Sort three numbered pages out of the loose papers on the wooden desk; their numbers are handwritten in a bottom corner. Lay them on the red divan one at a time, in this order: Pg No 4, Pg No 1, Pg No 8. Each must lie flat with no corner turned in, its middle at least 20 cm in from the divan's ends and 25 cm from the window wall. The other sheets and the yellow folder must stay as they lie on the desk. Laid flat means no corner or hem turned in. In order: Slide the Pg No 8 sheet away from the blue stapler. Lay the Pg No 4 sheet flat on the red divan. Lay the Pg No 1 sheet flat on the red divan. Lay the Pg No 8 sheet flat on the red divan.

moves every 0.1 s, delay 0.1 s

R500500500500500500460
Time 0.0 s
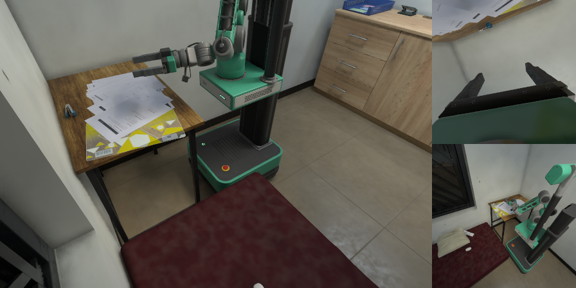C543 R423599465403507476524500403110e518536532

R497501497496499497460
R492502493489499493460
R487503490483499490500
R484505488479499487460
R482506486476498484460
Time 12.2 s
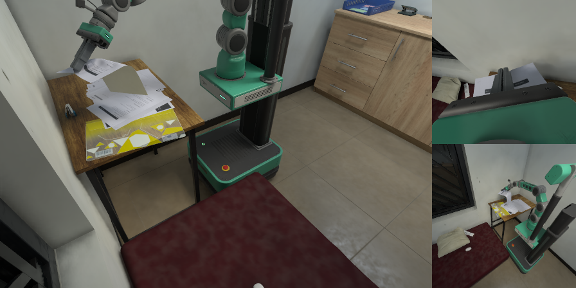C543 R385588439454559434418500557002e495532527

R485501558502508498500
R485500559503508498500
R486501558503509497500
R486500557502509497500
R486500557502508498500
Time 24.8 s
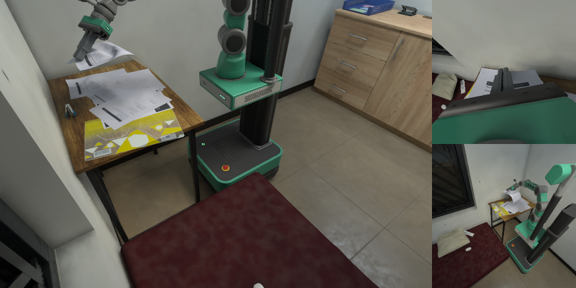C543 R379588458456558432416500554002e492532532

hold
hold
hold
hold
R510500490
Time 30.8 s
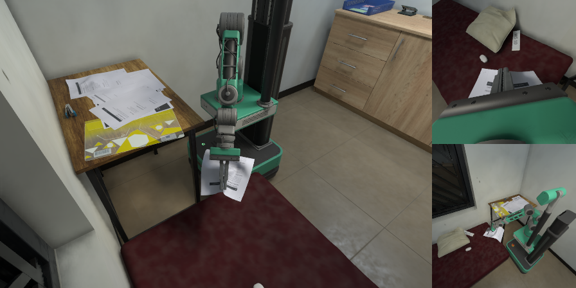C543 R507684388494571429400500508002e516576507

hold
hold
R500502499
R499510490499500500500
R498520479498500500500
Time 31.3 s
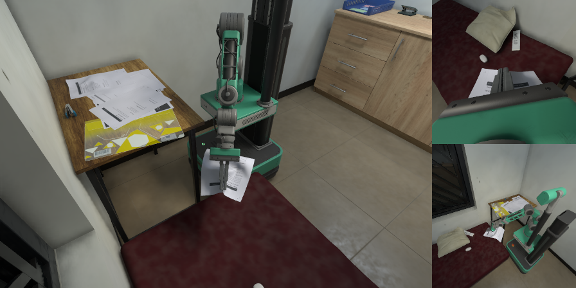C543 R507686387494570429400500508002e516577506

R497531468496500501500
R497537462495500501500
R497541459494500500500
R497541457494500500500
R497540458494500500500
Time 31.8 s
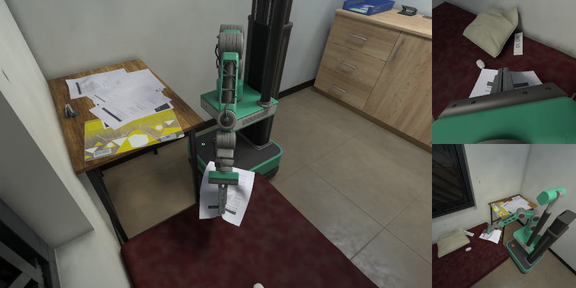C543 R505702370494566425400500508002e515590490

R497540458494500501500
R497538459494500501500
R497537461495500500500
R497537462495500500500
R497537464495499500500
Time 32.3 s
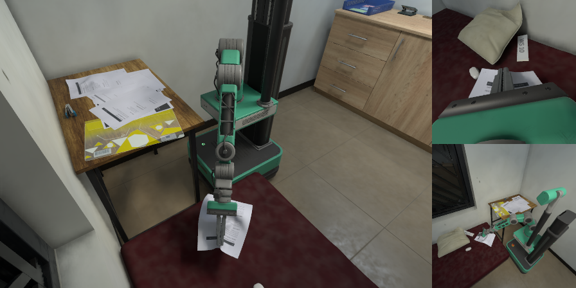C543 R503723348493559420400500508002e514620471

R498536470
R498534478497500500500
R499532486
R500531491
R500530494500500500500
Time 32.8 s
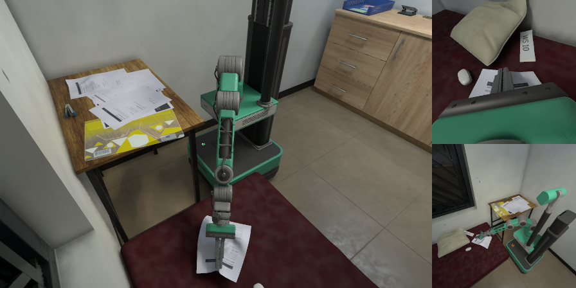C543 R503739338493556417400500508002e513640466

R500531496501500500500
R499529497
R500526497501500500500
R500516498
hold
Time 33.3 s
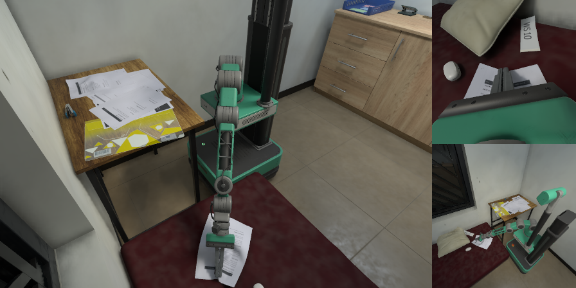C543 R503753335493557418400500508002e513659466

hold
hold
R500502501500500500536
hold
hold
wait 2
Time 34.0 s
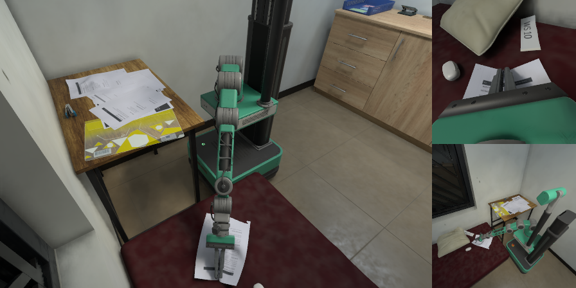C543 R503753335493557418400500508012e513660466

hold
hold
hold
hold
R499492502
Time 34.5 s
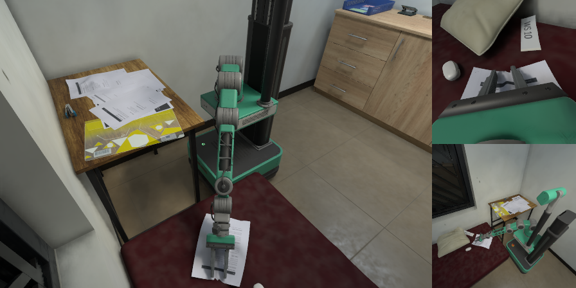C543 R503753335493557418400500508037e513660466

R499478504
R498460505
R497450509
R493445513501501500500
R488445516501503500500
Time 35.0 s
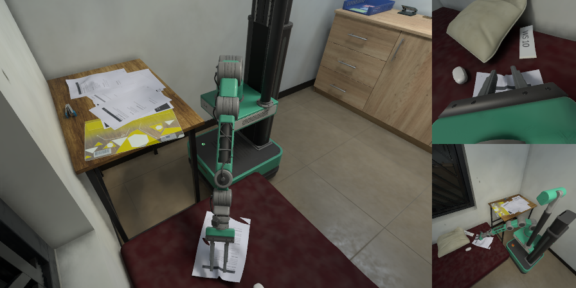C543 R502737339493557418400500508038e513636466

R483447519501504500500
R480448522501504500500
R479448523500504500500
R479449524500504500500
R479450524501504500500
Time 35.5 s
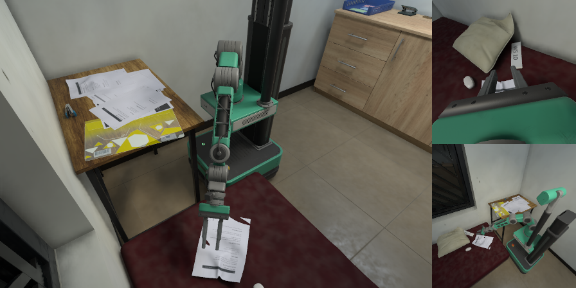C543 R493711349488557419401500515038e511609475

R479448523501504500500
R479449523501504500500
R479450523500504500500
R478449524500504500500
R479450524501504500500
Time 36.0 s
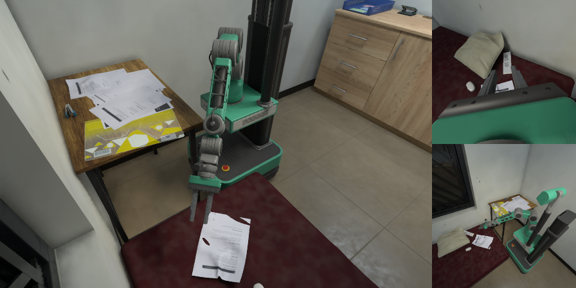C543 R484689360483557419402500520038e509592486

R478448523501505500500
R479448523500505500500
R479449524500504500500
R478450524501504500500
R476450525501504500500
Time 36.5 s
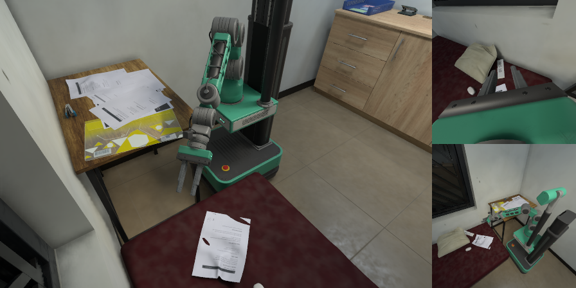C543 R473661373477557421404500528038e510575506

R474454526501504500500
R469456527500504500500
R466460528500504500500
R462465529500504499500
R459468531500504500500
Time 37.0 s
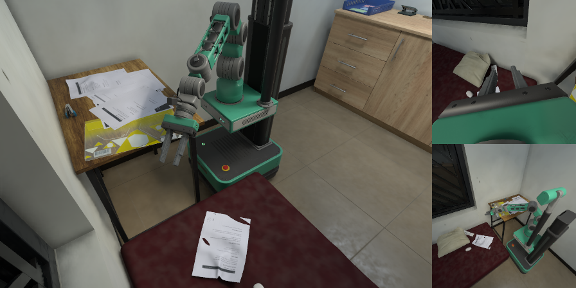C543 R460641384472557423406500533038e511569518

R456475531501503500500
R453478531501503500500
R452485531501503500500
R451488531500503500500
R452491532500502500500
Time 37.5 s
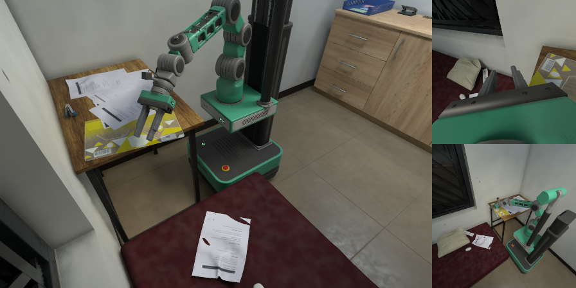C543 R436628402468557425408500539038e510566526

R452494534500502500500
R454497536500503500500
R455499537500503500500
R456502539500503500500
R458505541
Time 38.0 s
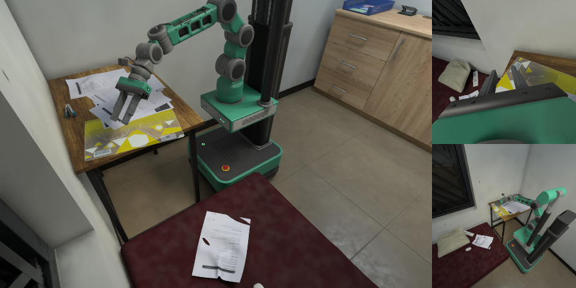C543 R413626419465557426410500543038e504566527

R460508543500502500500
R461510544500503500500
R463512544500503500500
R464513545500503500500
R465514544
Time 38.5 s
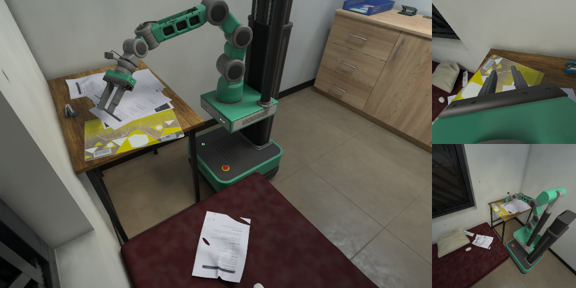C543 R393631441462557427411500546038e496568529

R465513544500502500500
R470512538500502500500
R476509531500502500500
R486505518
R494503508
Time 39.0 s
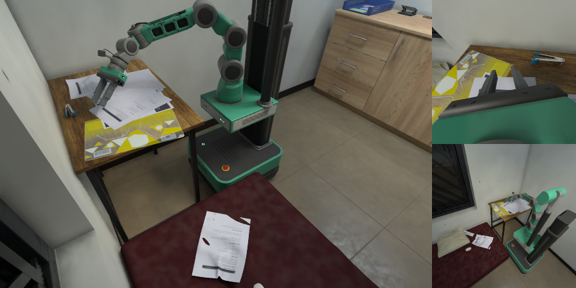C543 R379636460460557428413500549038e487571533

hold
hold
hold
R498509497501500500500
R496517495
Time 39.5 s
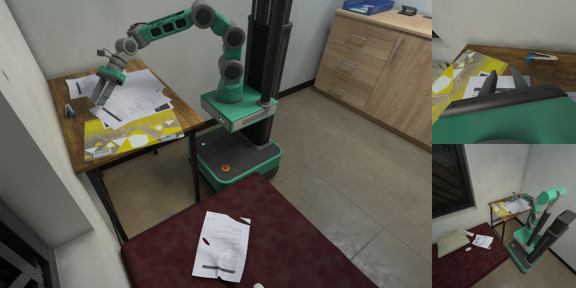C543 R378638461460557429413500549038e486571533

R496521494501500499500
R497517496
R498515497
R499515498
R499513498
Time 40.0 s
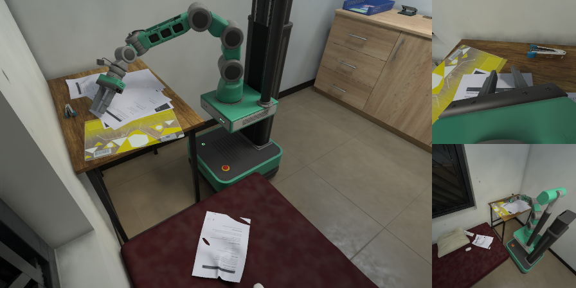C543 R376647459460558429413500549038e483574531

R499512499
R500508499
hold
hold
R500508500502500499490
R500508500502500499490
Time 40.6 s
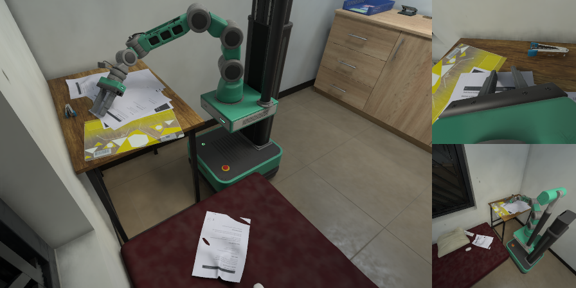C543 R376648459460557429413500549038e482575531

R500508500502501499490
hold
hold
R500508500501500499490
R500508500501500499490
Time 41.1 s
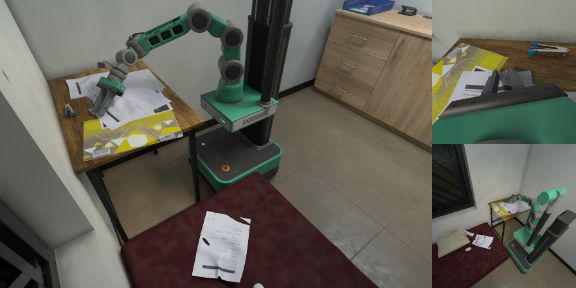C543 R376648459460558429413500550029e482575531

R500508500501500499490
hold
hold
R501508500502500499490
R501508500502500499490
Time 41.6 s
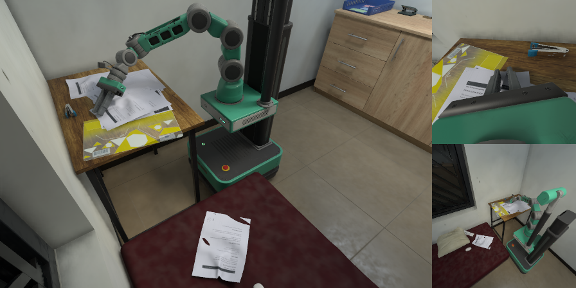C543 R376648459460557429413500549020e482575531

R501508501501500499493
R500508501501500499495
hold
hold
hold
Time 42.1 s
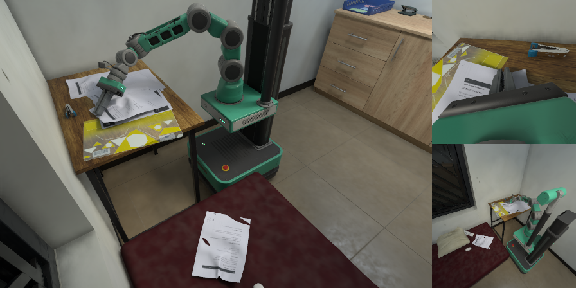C543 R376648458460557429413499549005e482575531

hold
R500508501501501498490
hold
hold
hold
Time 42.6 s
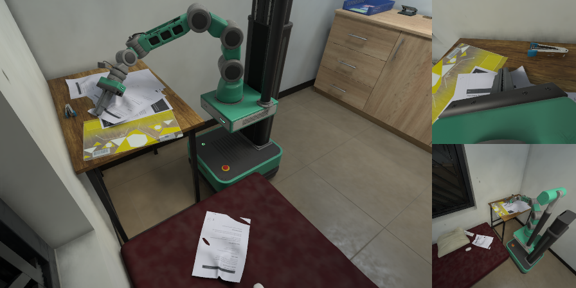C543 R376648459459558429413500550002e482575531

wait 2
R501506500
R501498500
R501488500
R501477500
R500469501
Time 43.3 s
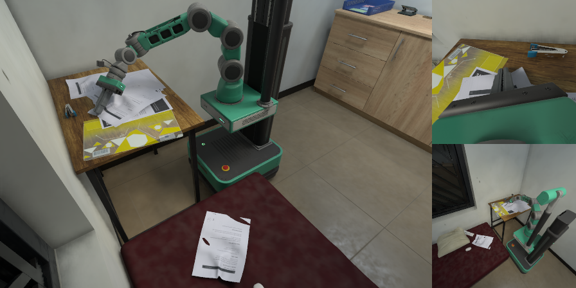C543 R376644459460559430413500550002e483573531

R500461500
R500453500
R500446500
R500445500
R500442500
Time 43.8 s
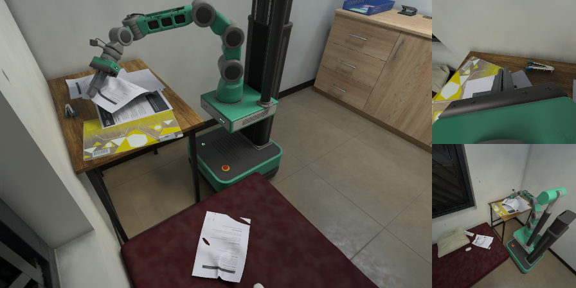C543 R376623459460559430413500550002e487569532

R500443500
R499443500
R499445500
R500455500
R500467500
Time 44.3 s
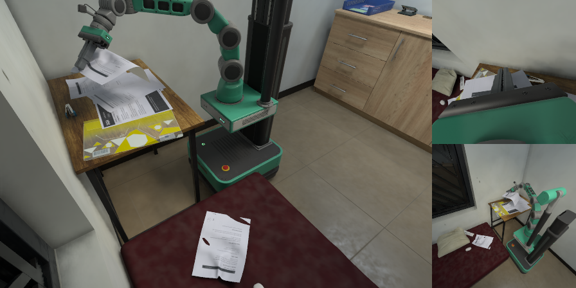C543 R376593459460559430413500550002e485566532

R500483500
hold
R500500500
hold
hold
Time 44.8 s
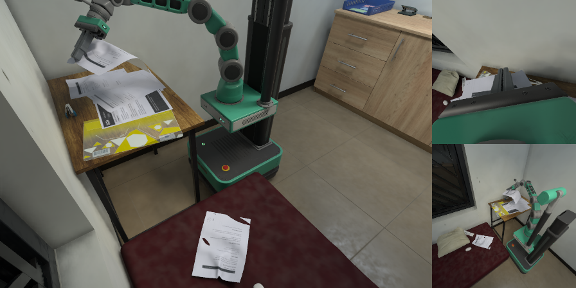C543 R376589459460559430413500550002e483566532

hold
hold
hold
hold
hold
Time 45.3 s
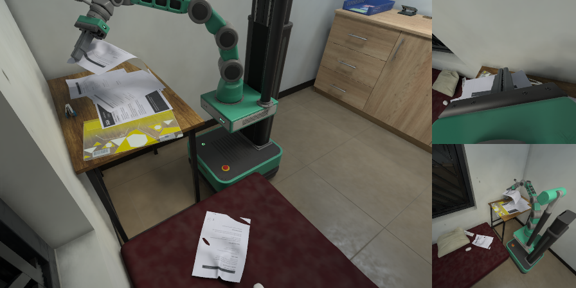C543 R376589459460559430413500550002e483566532

hold
hold
hold
hold
R511499490500498500500
R524499480500495500500
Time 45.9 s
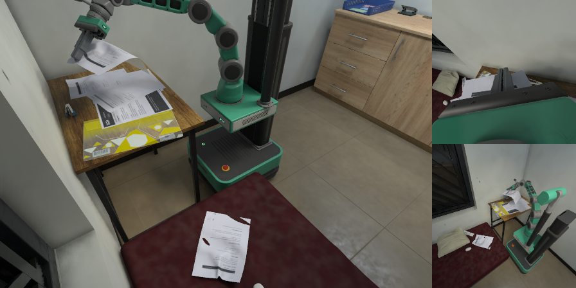C543 R376589459460559430413500550002e483566532

R538499471500493501500
R545500466500491500500
R550500462500491500500
R549500462500491500500
R550500462499490500500
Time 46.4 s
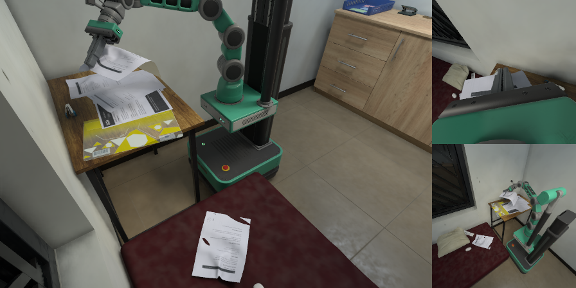C543 R399588441470558425407500537002e496562530

R550500463499490500500
R550501465500490499500
R553499466500490500500
R553499469500490500500
R554499471499490500500e515501501
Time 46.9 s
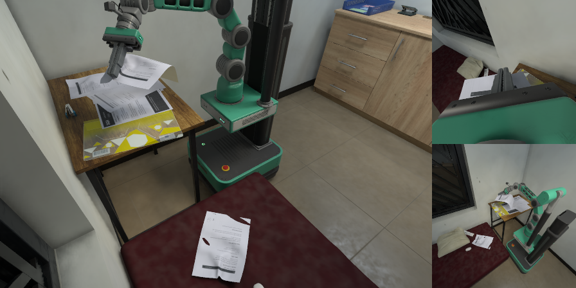C543 R424588423483558420402499521002e505560529

R556500473499490499500
R557500476500490499500
R559500479500490500500
R559500481500489500500
R560500484500489500500
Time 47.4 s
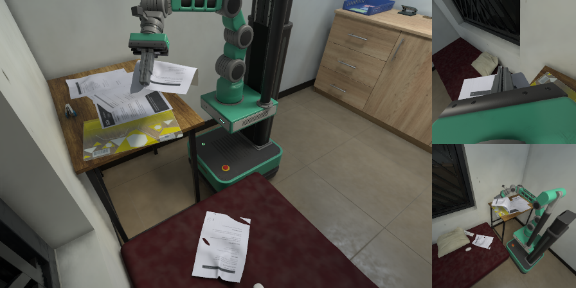C543 R453588411496557418400500504002e513560532

R560500487500490500500
R562500489500490500500
R562501491500489499500
R561503494500489499500
R561505496500489500500
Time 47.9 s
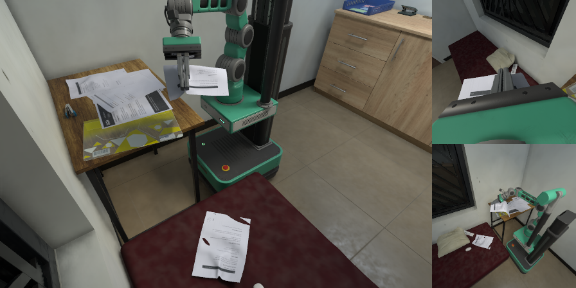C543 R484589405511557419401500487002e519560537

R562508499500489500500
R561510502500489500500
R560512506500489500500
R560514509501489500500
R558518512501489499500
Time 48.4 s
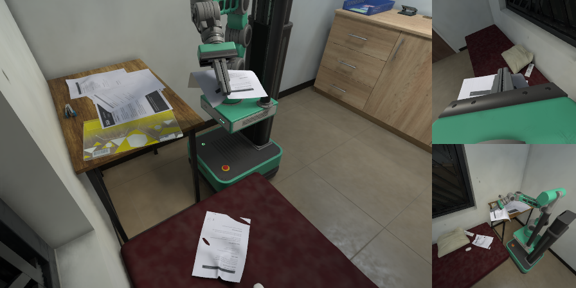C543 R511593406523558422404499471002e522561543

R557520514501489500500
R553526515501490500500
R550532514502491500500
R542540513502492500500
R535547511502493501500
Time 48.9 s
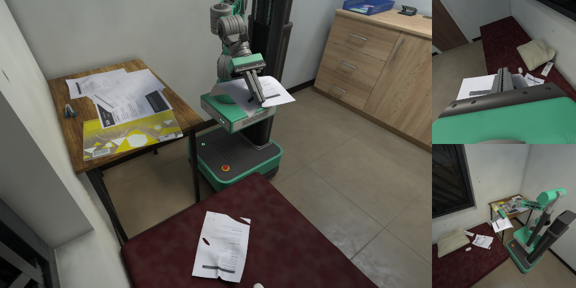C543 R540609413537560429411500454002e522564552

R525553509502495501500
R516557507503497501500
R507560505503498502500
R502560504503499502500
R500561503503500502500
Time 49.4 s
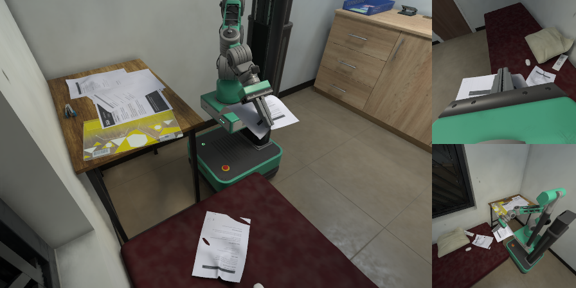C543 R548637416539564434414500449002e520566548

R499561503503500502500
R499560503503500502500
R499560503503500502500
R500560502503500502500
R501561500
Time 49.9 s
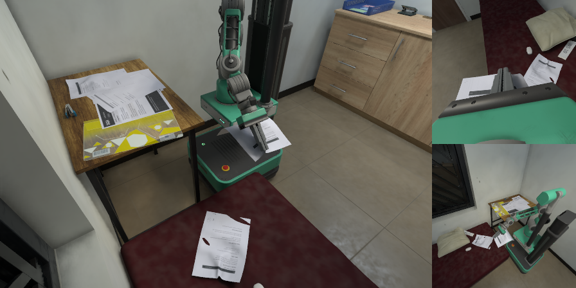C543 R548668417537569437414500449002e519568535

R505558493501500501500
R509556485
R515551475499501499500
R519546469497501498500
R521542464496500498500
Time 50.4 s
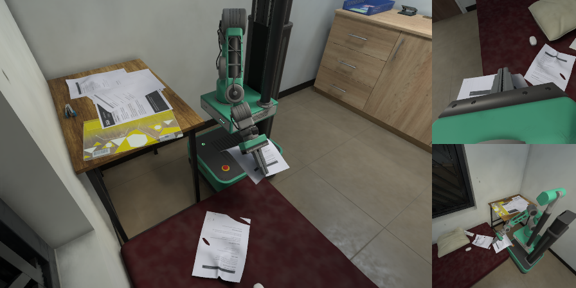C543 R553695409537569437414500449002e520578510

R522540462495500498500
R522539462495500497500
R522539462495500497500
R522537464496500498500
R521536465497501498500
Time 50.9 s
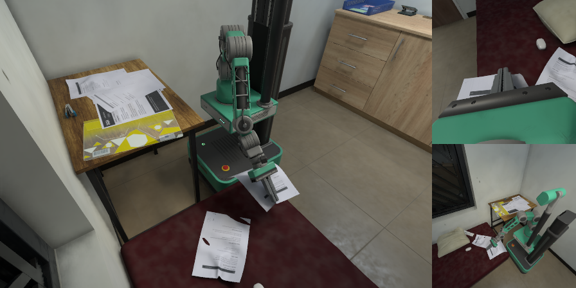C543 R564716390540563433414500449002e524597488

R520536465497501498500
R519536467497500498500
R516534472497500499500
R512533479498500499500
R508531486
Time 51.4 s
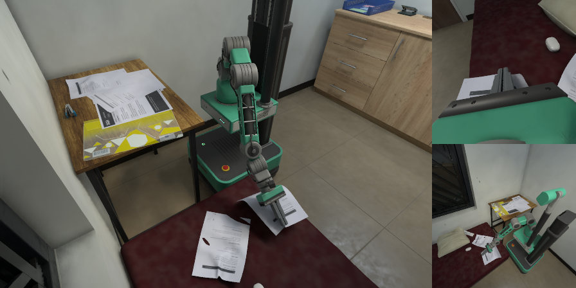C543 R572732377541560431414500449002e529615477

R505530491
R504530494
R503529495
R502527495
R501524497
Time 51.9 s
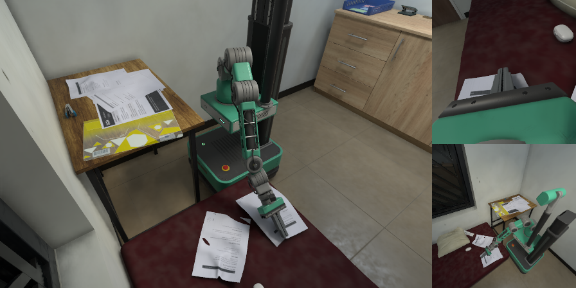C543 R574748373541559431414500449002e531631472

R501515498
hold
hold
R500501500500500500500
hold
hold
R500501500500500500536
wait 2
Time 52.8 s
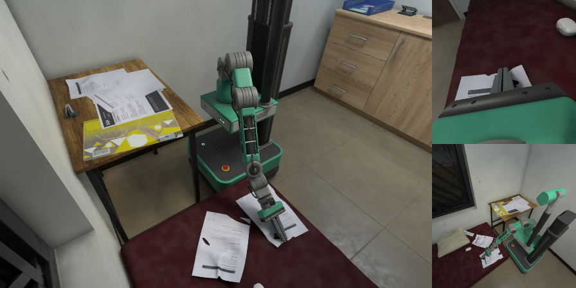C543 R575753372541558430414500449002e531638471

hold
hold
hold
R500501500501500500500
hold
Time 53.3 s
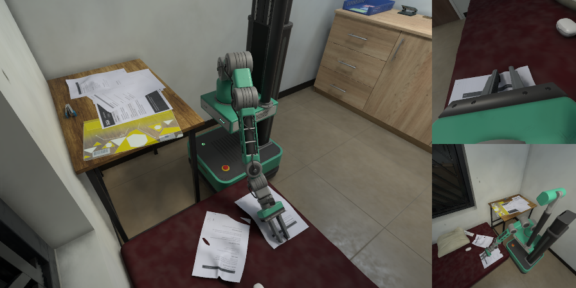C543 R574753372541558430414500449033e531638471

hold
hold
R500494501
R499480503500500500500
R496462503
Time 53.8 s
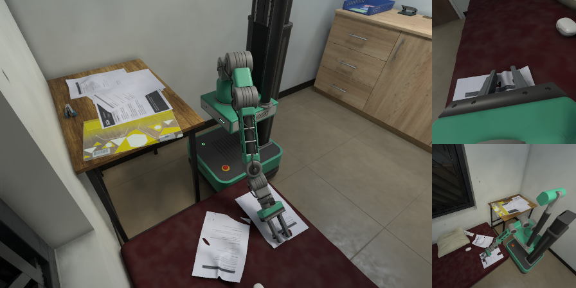C543 R574752373541559430414500449038e531637471

R493449504499501499500
R488443503499502499500
R484442502500503499500
R480442501500504500500
R477443500500505500500
